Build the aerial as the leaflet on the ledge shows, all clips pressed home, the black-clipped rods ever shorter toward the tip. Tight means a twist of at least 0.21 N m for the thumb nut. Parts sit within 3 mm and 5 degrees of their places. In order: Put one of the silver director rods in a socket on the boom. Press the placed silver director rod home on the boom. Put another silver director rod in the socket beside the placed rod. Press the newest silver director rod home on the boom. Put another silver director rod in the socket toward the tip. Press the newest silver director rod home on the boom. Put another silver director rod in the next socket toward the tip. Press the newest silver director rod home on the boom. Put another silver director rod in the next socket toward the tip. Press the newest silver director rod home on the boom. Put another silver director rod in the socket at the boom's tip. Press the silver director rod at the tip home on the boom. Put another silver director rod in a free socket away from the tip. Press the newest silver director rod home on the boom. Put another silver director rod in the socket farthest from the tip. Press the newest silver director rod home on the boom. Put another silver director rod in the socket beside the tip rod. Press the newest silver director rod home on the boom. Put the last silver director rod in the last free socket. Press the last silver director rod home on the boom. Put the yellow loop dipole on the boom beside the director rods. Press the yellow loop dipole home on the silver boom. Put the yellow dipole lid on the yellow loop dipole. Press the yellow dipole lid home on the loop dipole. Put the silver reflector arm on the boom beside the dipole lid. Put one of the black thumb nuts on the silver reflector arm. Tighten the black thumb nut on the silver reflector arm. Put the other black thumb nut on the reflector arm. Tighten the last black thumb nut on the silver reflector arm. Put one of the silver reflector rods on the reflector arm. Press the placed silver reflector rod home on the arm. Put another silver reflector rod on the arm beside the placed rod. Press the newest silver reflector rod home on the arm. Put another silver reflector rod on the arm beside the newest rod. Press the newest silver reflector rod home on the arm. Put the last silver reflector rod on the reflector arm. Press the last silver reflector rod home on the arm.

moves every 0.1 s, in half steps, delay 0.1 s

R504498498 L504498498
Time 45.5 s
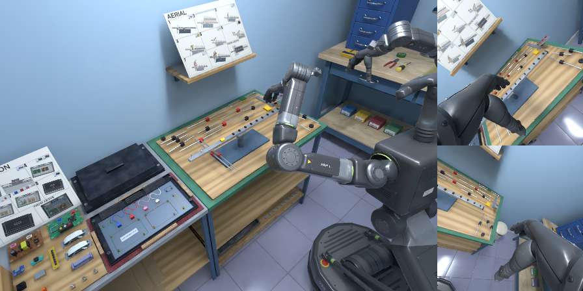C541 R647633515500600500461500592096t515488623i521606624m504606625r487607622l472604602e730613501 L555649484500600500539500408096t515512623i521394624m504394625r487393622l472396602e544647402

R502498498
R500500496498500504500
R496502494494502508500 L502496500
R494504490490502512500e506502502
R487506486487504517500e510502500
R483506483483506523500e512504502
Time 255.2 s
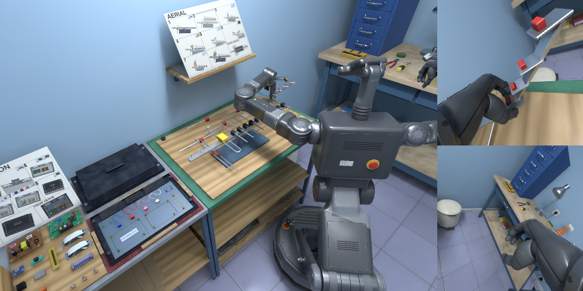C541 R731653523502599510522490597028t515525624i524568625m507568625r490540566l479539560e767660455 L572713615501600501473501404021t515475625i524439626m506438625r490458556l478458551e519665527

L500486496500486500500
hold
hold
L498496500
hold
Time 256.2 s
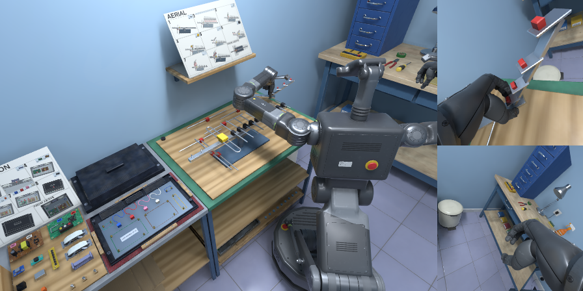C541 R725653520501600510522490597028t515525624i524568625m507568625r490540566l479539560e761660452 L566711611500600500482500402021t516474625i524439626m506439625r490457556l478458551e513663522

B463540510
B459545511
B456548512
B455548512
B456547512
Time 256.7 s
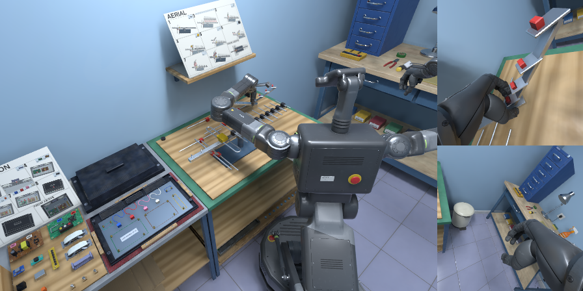C541 R698653506501599510518490598028t515525624i524568625m507568625r490540566l479539560e741660442 L536711591500600500486500401021t516474625i524439626m506439625r490457556l478458551e491663504

B458545511
B462542510
B468535508
B475527507
B483518505
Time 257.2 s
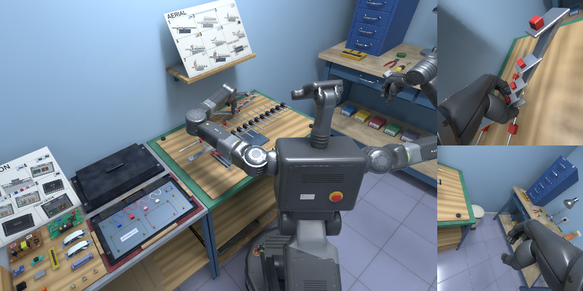C541 R672652491501599510514490598028t515525624i524568625m507568625r490540566l479539560e716660428 L506711570501600501489501401021t516474625i524439626m506439625r490457556l478458551e464663480

L508498502 B492510502
B496506501
B493510502
B485520505
B477531507
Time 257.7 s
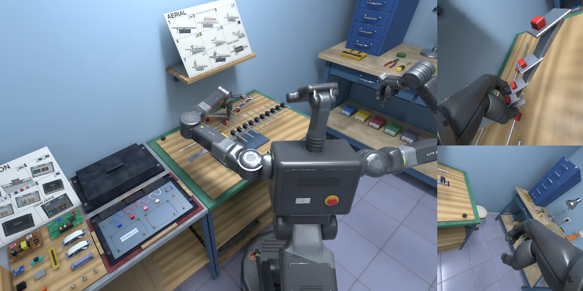C541 R667654489500600509513491599028t515525624i524568625m507568625r490540566l479539560e709660424 L500712566500600500490500400021t516474625i524439626m506439625r490457556l478458551e456663474

B470539510
B465546511
B462550512
B460553512
B460552513
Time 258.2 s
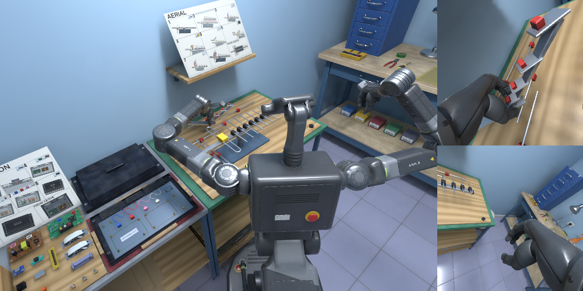C541 R639653474501599510509490599028t515525624i524568625m507568625r490540566l479539560e687660413 L470711545500600500494500400021t516474625i524439626m506439625r490457556l478458551e432663454

B461551513
B465547512
B469542510
B474534508
B480525506
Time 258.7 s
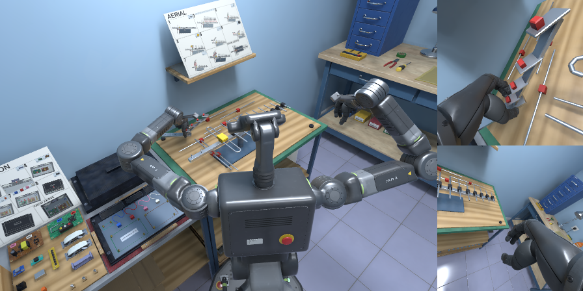C541 R609652459500599510505490599028t515525624i524568625m507568625r490540566l479539560e660660400 L438711522501600501499501400021t516474625i524439626m506439625r490457556l478458551e404663429

B488515504
Lt502477493
hold
hold
hold
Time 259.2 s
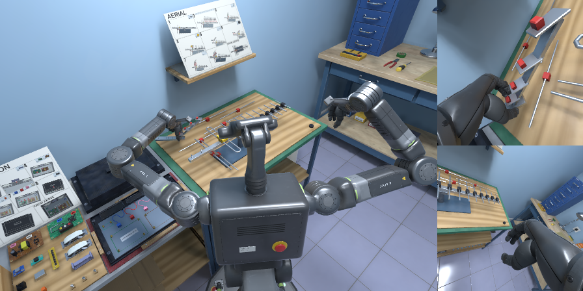C541 R605653456500599510504490599028t515525624i524568625m507568625r490540566l479539560e653660395 L432711517500600500499500400021t515474625i524439626m506438625r490457556l478458551e396663422

hold
hold
hold
hold
hold
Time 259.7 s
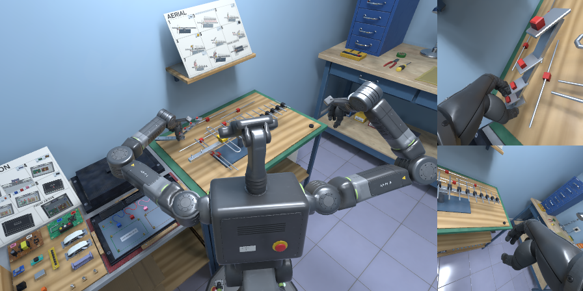C541 R604653455500599510504490599028t515525624i524568625m507568625r490540566l479539560e653660395 L431711517500600500500500400021t515474625i524439626m506438625r490457556l478458551e396663421

L500492498
L500486496
L502474496
L506466494500496500500
L518462487500492500500
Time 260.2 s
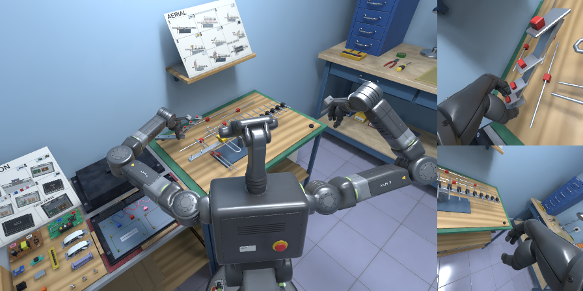C541 R604653455500599510504490599028t515525624i524568625m507568625r490540566l479539560e652660395 L432708517500600500500500400021t515474625i524439626m506438625r490457556l478458551e396662421

L529462477500488500500
L543468466500482500500
L556474456500474500500
L566478445500470500500e514470509
L574474437498468500500
